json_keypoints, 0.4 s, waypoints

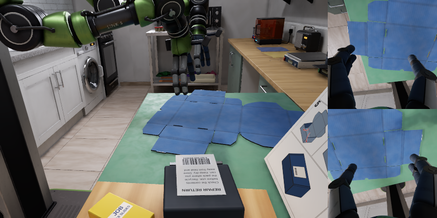R 633 -44 148, 13 -3 -99, -22 -98 0, 120, tips 0 -69 146, 12 68 147, -12 68 147. L 684 178 147, 13 -3 -99, -22 -97 0, 120, tips 0 69 145, 12 -68 147, -12 -68 147. Base. Camera 656 -733 351, -13 91 -38, 99 12 -5
{"right": {"points": [617.5, -40.5, 266.6, 648.4, 24.1, 147.6, 617.8, -112.4, 147.8], "thumb": [0.0, -69.0, 145.6], "index": [11.5, 68.0, 146.6], "middle": [-11.5, 68.0, 146.6]}, "left": {"points": [668.5, 181.5, 265.6, 667.9, 109.5, 146.8, 699.2, 246.1, 146.5], "thumb": [0.0, 69.1, 145.5], "index": [11.5, -68.2, 146.6], "middle": [-11.5, -68.2, 146.6]}, "base": [0.0, 0.0, 0.000]}

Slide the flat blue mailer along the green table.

{"right": {"points": [617.7, -40.0, 201.6, 648.5, 24.8, 82.6, 617.9, -112.0, 82.7], "thumb": [0.0, -69.2, 145.6], "index": [11.5, 68.2, 146.6], "middle": [-11.5, 68.2, 146.6]}, "left": {"points": [667.8, 182.1, 201.5, 667.3, 110.1, 82.7, 698.7, 246.7, 82.4], "thumb": [0.0, 69.3, 145.4], "index": [11.5, -68.0, 146.3], "middle": [-11.5, -68.0, 146.3]}, "base": [0.0, 0.1, 0.000]}
